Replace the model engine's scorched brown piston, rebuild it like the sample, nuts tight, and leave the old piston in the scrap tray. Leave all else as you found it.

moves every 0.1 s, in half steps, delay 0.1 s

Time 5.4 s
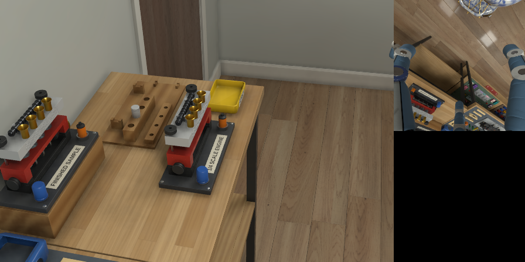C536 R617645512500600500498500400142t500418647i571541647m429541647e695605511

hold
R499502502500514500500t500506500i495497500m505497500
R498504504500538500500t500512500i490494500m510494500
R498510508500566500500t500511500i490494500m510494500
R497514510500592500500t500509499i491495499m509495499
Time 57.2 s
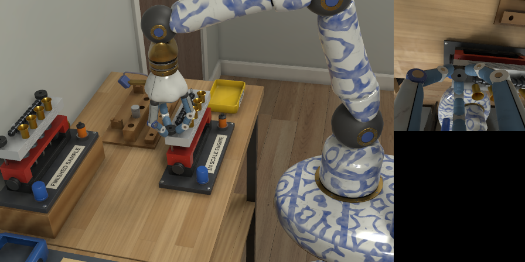C536 R480684499500600500561500579021t500482646i515510646m483509646e560607498

R500498500500466500500
R502498501500466500500
R502498501500476500500
hold
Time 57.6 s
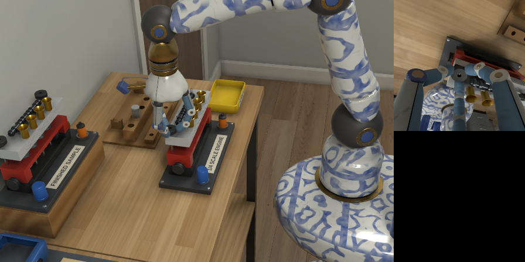C536 R480684499500600500539500592021t500482646i516509646m483509646e560607498

hold
R500498500t500513494i483489490m517491491
Rt500506497i492495496m508496496
Rt500499500i500500501m500500501
Rt500499500i501500500m499501500
Rt500499500i501501500m499501500
Rt500499500i501501499m499501499
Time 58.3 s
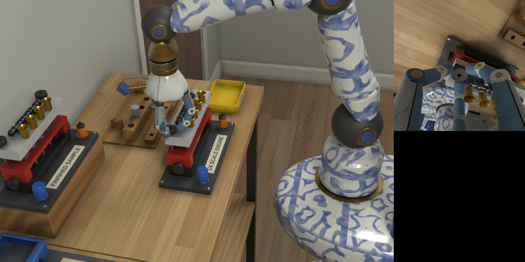C536 R480683499500600500535500594025t500480646i517510647m481510646e560607498

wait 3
R500496500500502500500t500499500i502501500
R500490500500506500500t500498501m499501501
R500484500500508500500i502501501
R500478500500510500500t500500501i501500501
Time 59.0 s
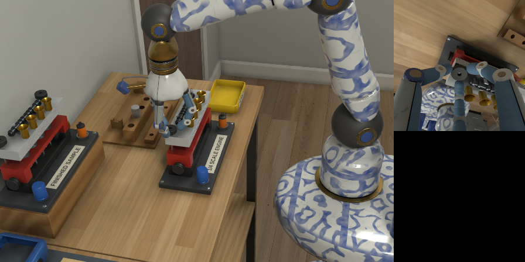C536 R480682499500600500537500593029t500478646i519512646m481511646e560607498

R500482500500524500500t500505500i497498501m504498501
R500492500500544500500t500506500i496497500m504498500
R500500500500556500500t500506500i495497500m505497500
R500500500500558500500t500504500i495497500m505497500
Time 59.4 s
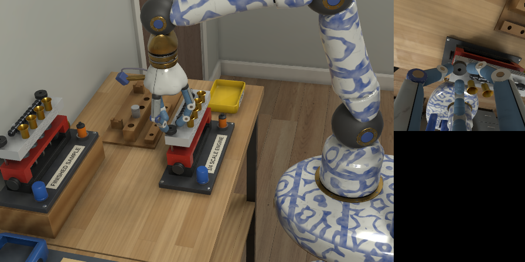C536 R480679499500600500554500584024t500481647i518511647m482511647e561606498

R500500500500558500500t500503499i497498499m503498499
R500500500500558500500t500509496i490494495m510494495
R502500501499558502500t500501500i498499500m501499500
R502500501499556502500t500498501
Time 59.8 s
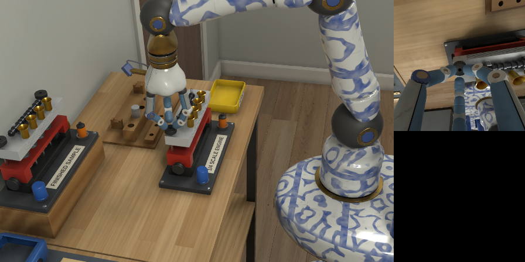C536 R480679499500600500585500553011t500487646i512507645m488507645e560606498

R500506500500540500500
R498518499
R500516500500468500500
R502512501500416500500
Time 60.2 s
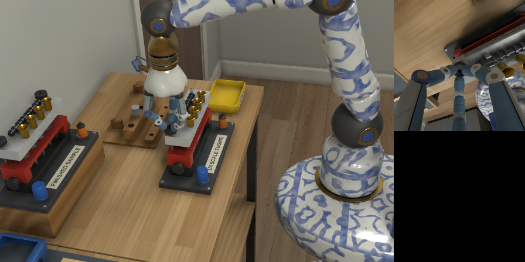C536 R480681499500600500596500527012t500486647i512507646m488507646e560606498

R499510502501386498500i501501501
R497510501501380498500i502501501m500503501
R497510501500378500500
R500510500498378499500
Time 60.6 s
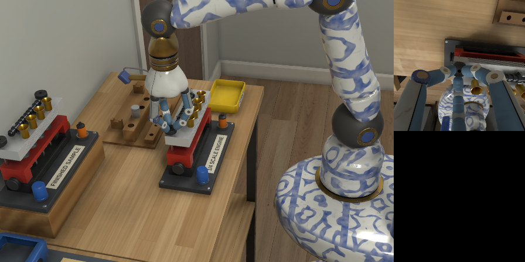C536 R480681499500600500555500584012t500485647i511507646m487505646e560606498

R498510499498378499500i503501502m500504502
R497510501500378500500
R498510499500378500500i503501502m500504502
R498510499501376498500i504501502m500505502
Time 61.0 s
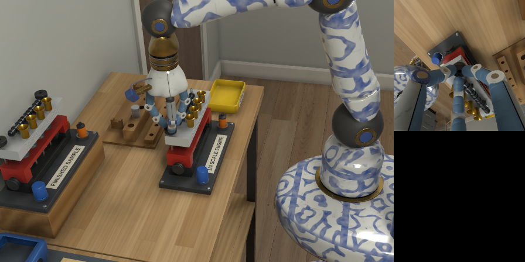C536 R480681499500600500470500595012t500485647i511507646m487506646e561606499

R498510499499378497500
R498510499498376499500i504501503m500505503
R498510499498378499500m500505503
R498510499501376498500i505501503m500506503
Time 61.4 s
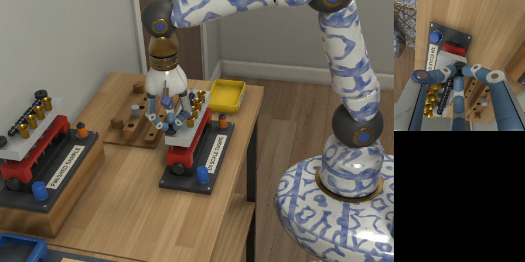C536 R480681499500600500407500536012t500485647i511507646m488506646e561606500

R499512497501378498500m499506502
R499512497499376497500m499507502
R499512497499378497500
R499512497501378498500
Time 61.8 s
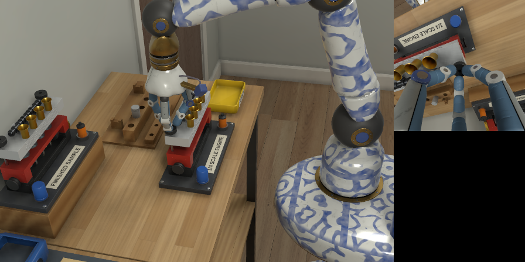C536 R480680499499600500413499450012t500485647i511507646m488506647e561606501

R501512498501378498500i506502502m498507502
R501512498501378498500
R501512498501378498500m498507502
R501512498501378498500
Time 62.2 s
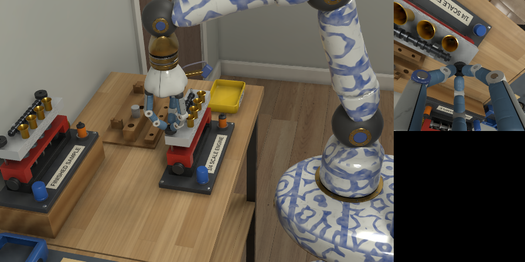C536 R480680499499600500485500401012t500485647i512507646m488506646e561606502

R501510498501376498500i506502503m498508502
R501510498501378498500m497508502
R503510499501378498500i506502503
R502510501501382498500
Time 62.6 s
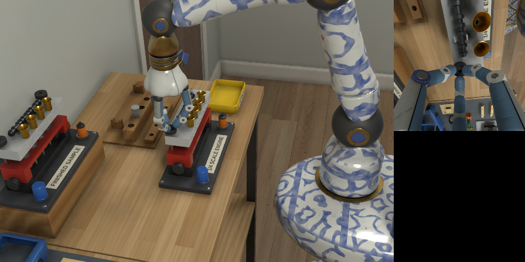C536 R480680499499600500568500427012t500485647i512507646m489508646e561606503

R502510501501414498500i507502503
R502510501501462498500m496505503
R502510501500488500500i507502504
Rm496504503
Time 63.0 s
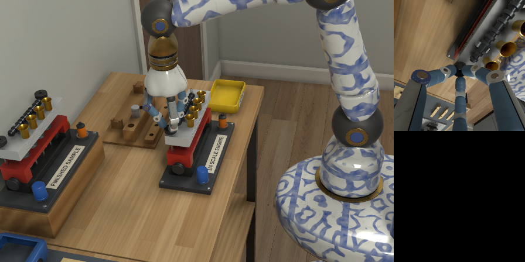C536 R480680499500600500597500477013t500485647i512507646m488509646e560607504

Ri508503504
Rm495504503
R499504502
R499494502501500498500m495503503
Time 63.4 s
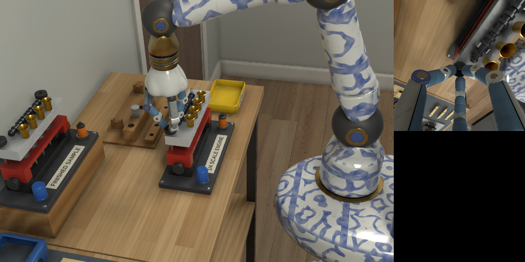C536 R480680499500600500598500478012t500485647i511507646m488509646e561606504

R502490501500534500500m496502502
R502494501500582500500i503501501m502497499
R500498500500612500500i496499498m503496498
R498500499500618500500i494498497
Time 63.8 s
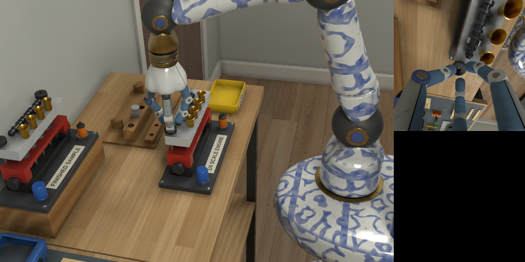C536 R480679499500600500582500442020t500485647i518509649m485510648e561606504

R500498500500620500500
R500500500500620500500
R500500500500620500500
R500500500500620500500
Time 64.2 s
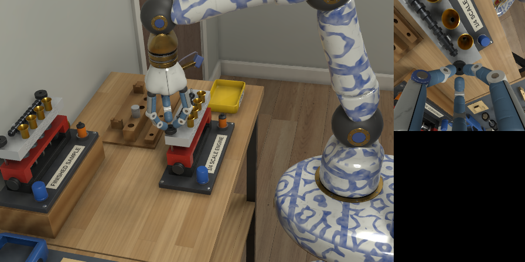C536 R480679499500600500506500400014t500485647i513507647m487508647e561606503

R500500500500620500500
R500500500500620500500
R500500500500618500500
R500500500500620500500
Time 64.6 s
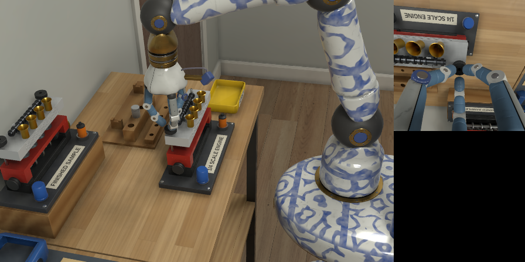C536 R480679499500600500426500433014t500485647i513507647m487508647e561606502

R500500500500620500500
R500500500500620500500
R500500500500618500500
R500500500500618500500
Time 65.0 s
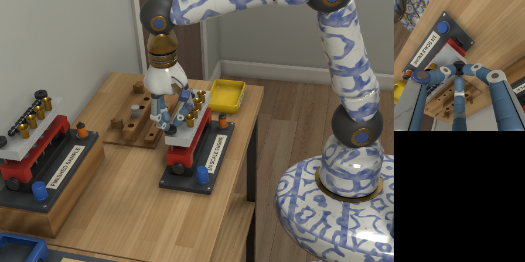C536 R480679499500600500401500515014t500485647i513507647m487508647e560606501

R502500501499622502500
R502500501499620502500
R500498500500618500500
R498500499500620500500
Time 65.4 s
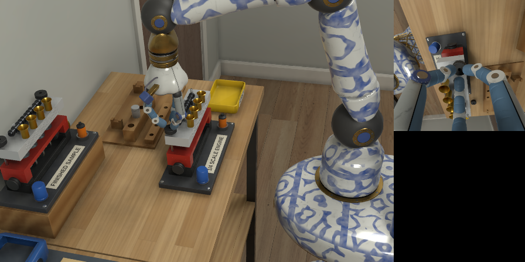C536 R480679499500600500449500586014t500485647i513507647m487508647e561606500

R500500500500622500500
R502500501500620500500
R500500500500618500500
R500500500500620500500
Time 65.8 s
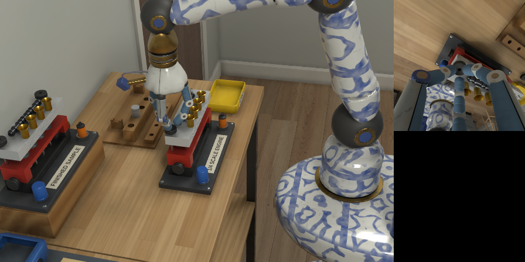C536 R480679499500600500535500594014t500485647i513507647m487508647e561606499

R500500500500620500500
R500500500500618500500
R500506500500586500500
R500516500
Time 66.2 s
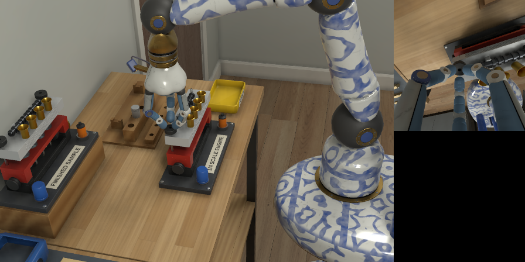C536 R480679499500600499594500535014t500485647i513507647m487508647e561606499

R500516500502472501500
R500510500500418500500
R498510499501388498500m502500499
R498510499501378498500
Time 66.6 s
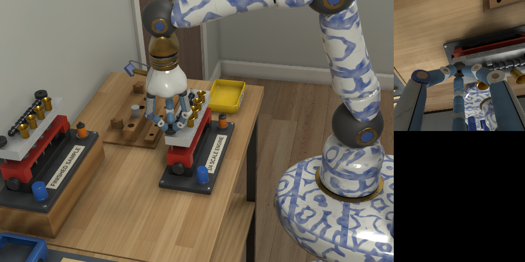C536 R480681499500600500579500561013t500485647i511508645m486506647e561606499

R500508500498376499500
R500508500498376499500i502499502m503501500
R500508500500378500500
R499508497501378498500
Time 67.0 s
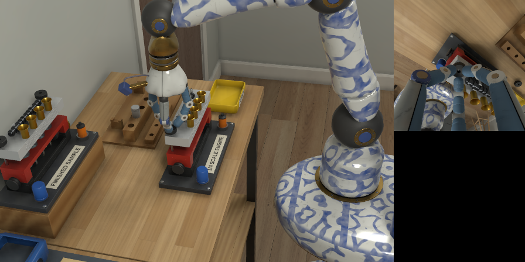C536 R480681499499600500502500600013t500485647i511507646m486507647e561606500

R499510497499376497500i503500502m503502499
R501510498499376497500
R501510498499376497500m504501499
R500510500501378498500i504500503
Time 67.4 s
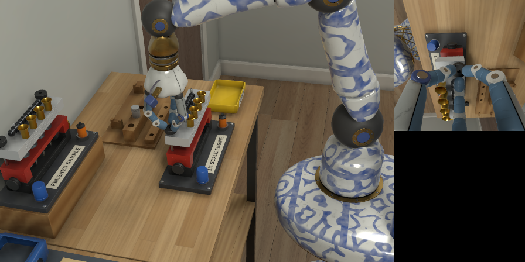C536 R480680499499600500424499564013t500485647i511507646m487508647e561606501

R500510500501378498500
R503510499501378498500
R502510501502376496500i505500503
R502510501502376496500
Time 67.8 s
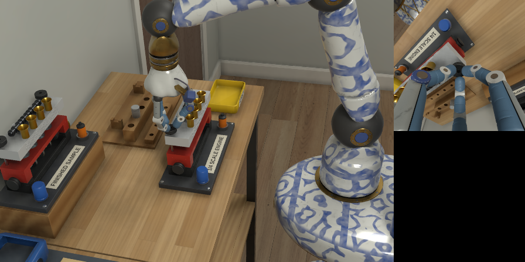C536 R480680499499600500402499481013t500485647i511507646m487509647e561606502

R502510501501378498500i506500503m503498498
R502510501501376498500
R501510503501376498500i507501504
R501510503503376499500
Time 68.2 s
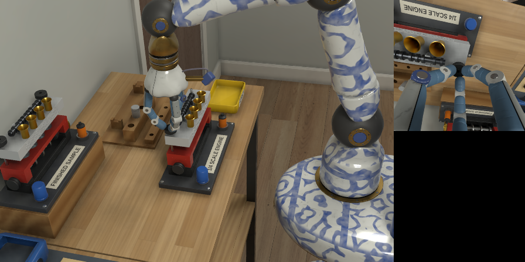C536 R480680499499600499454499411012t500485647i511506646m488508647e561606503

R501510503503378499500m502498499
R501510503503378499500i507501504
R498510504501380498500
R498510504500378500500i508502504m502498499
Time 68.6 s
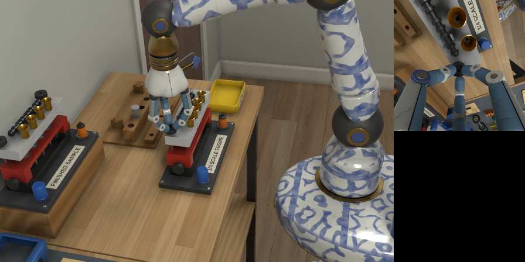C536 R480680499500600500539500408012t500485647i511506646m488508647e560606504

R498510504500378500500
R498510504502378501500
R498510504501412503500i509502504m502498499
R499510502499460502500
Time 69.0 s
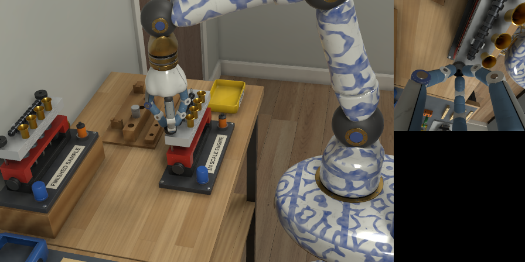C536 R480680499500600500595500469013t500485647i511507646m488508646e560607505

Ri509501504
R496510503500498500500m501498499
hold
R496504503i510502504
R496494503
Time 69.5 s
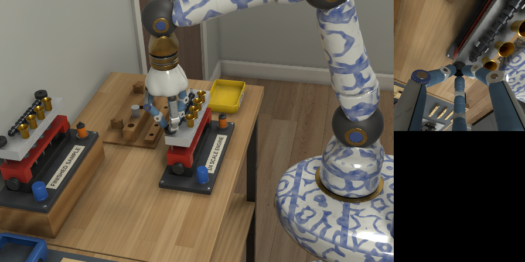C536 R480680499500600500597500478013t500485647i512507646m488507646e560607505

R499490502500534500500m500499500
R502494501500582500500i503500501m499501501
R500496500499610502500i495499498
R500498500499618502500i493499497
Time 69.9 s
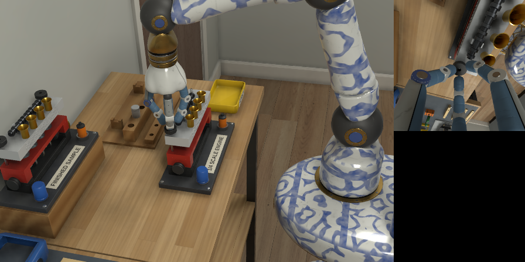C536 R480679499500600500587500451018t500485647i520509650m488506646e560607505

R500500500500620500500i494499497
R500500500500618500500
R499500502500620500500
R500500500500622500500
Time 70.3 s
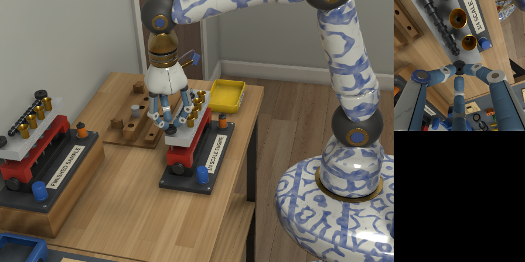C536 R480679499500600500518500402013t500485647i513507647m488507647e561606503

R500502500500618500500
R500500500500618500500
R500500500500620500500
R500500500500620500500
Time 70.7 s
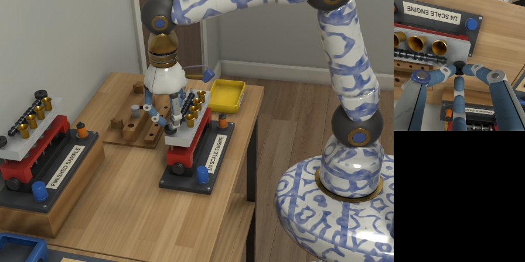C536 R480679499500600500434500425013t500485647i513507647m488507647e561606503

R500500500500620500500
R500500500499620502500
R500500500499620502500
R500498500500620500500
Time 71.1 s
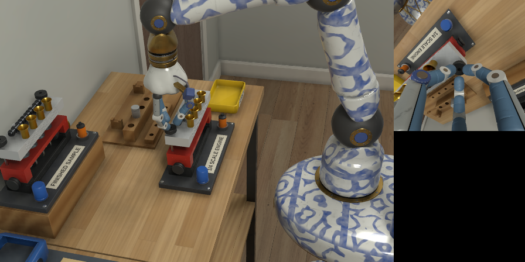C536 R480679499500600500400500504013t500485647i513507647m488507647e561606502

R500500500500620500500
R500500500500618500500
R502500501499620502500
R500500500499620502500
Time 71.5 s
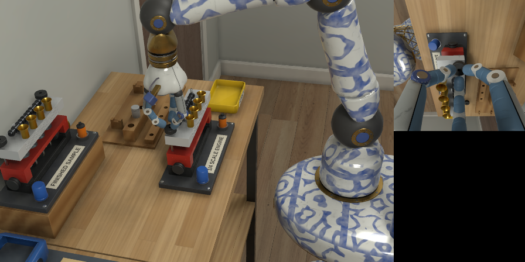C536 R480679499500600500440500580013t500485647i513507647m488507647e560606501

R500500500500620500500
R500500500500620500500
R500500500500622500500
R500498500500620500500
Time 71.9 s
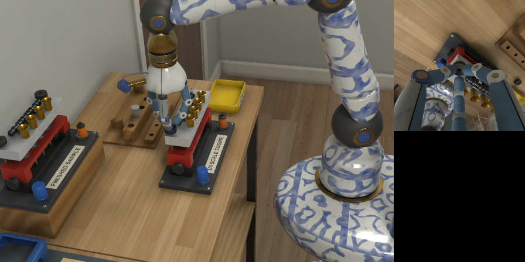C536 R480679499500600500525500597013t500485647i513507647m488507647e561606500

R500500500500618500500
R500500500500618500500
R502506501500584500500
R500518500
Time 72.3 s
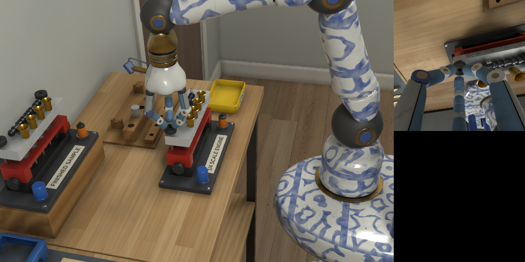C536 R480679499500600500591500542013t500485647i513507647m488507647e561606499

R500516500502472501500
R500510500500418500500
R498510499500388500500m500502501
R498510499500378500500
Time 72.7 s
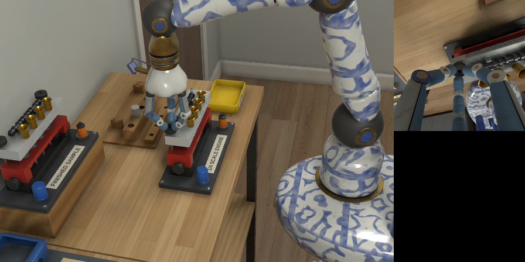C536 R480680499500600500585500552013t500485647i512508646m488505646e561606499

R498510499500378500500i500499501m499503501
R498510499501376498500
R498510499501376498500m499504501
R500510500498376499500m500504502
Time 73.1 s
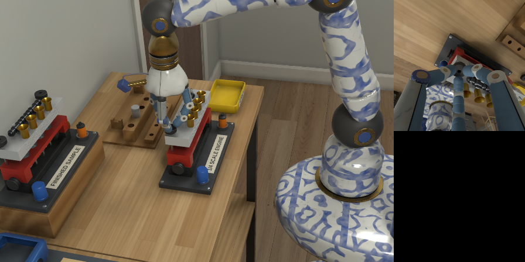C536 R480680499500600501514500599013t500485647i512508646m487506646e561606500

R500510500498378499500i501498502
R500510500499376497500m500504502
R500510500501376498500
R500510500501376498500i502498501m500505501
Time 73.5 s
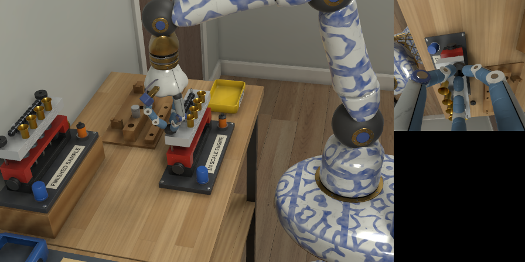C536 R480680499499600500431499573012t500485647i512508647m487506646e561606501

R500510500501378498500
R500512500499378497500i503499501
R502510501501376498500
R502510501501376498500m499504502
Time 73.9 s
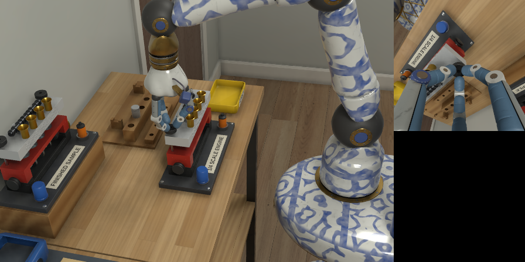C536 R480680499499600500400499492012t500485647i511506646m488507646e561606502

R500510500502378496500i503500502m498504502
R499510502502378496500
R499510502501380498500i504500502
R499510502500376500500
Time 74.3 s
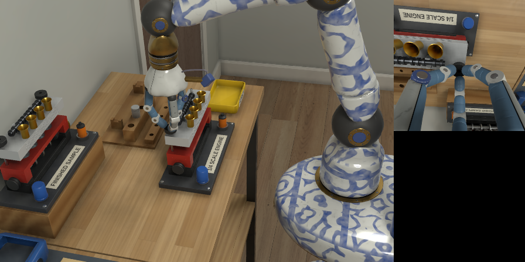C536 R480680499500600500443500418012t500485647i512507646m489507646e560606503

R499510502500376500500m497504502
R499510502503378499500
R499510502503376499500i504500502
R499510502500376500500m496504502
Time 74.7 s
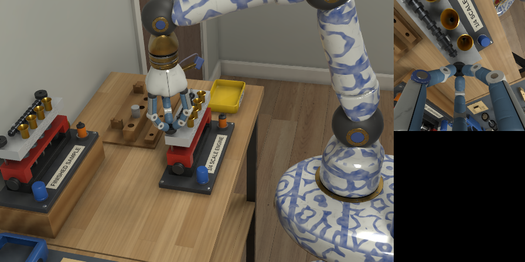C536 R480680499500600500528500404012t500485647i512507646m489508646e560606504

R499510502500378500500
R500510500500378500500m496503502
R498510499500412500500i505500502m496503502
R498510499500462500500m495503503
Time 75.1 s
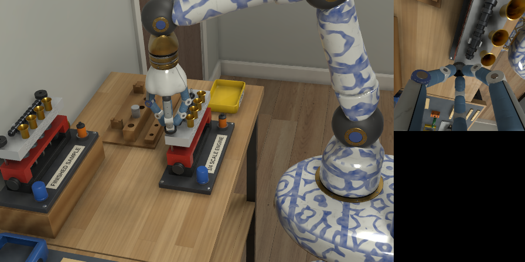C536 R480680499500600500593500463012t500485647i512507646m488508646e560607505

hold
hold
R499500502m494503503
R499492502500506500500
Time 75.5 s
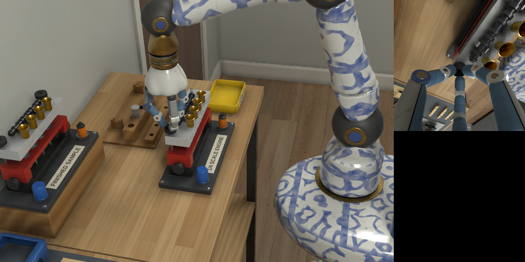C536 R480680499500600500598500478012t500485647i512507646m489508646e560607505

R500490500500548500500i504501502
R500494500502594501500i499500499m501499499
R500498500502614501500i497500499m503497498
R500500500500618500500m503497498
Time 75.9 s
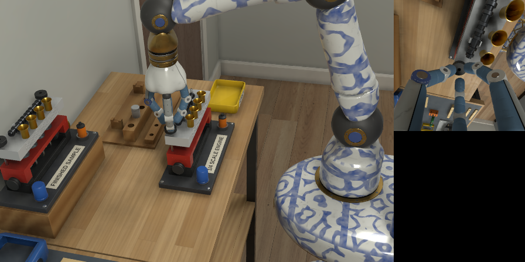C536 R480679499500600500584500445018t500485647i516507648m484510649e561607505

R500500500499620502500i498500499
R500500500500620500500
R500500500500622500500
R500500500500618500500m501500500
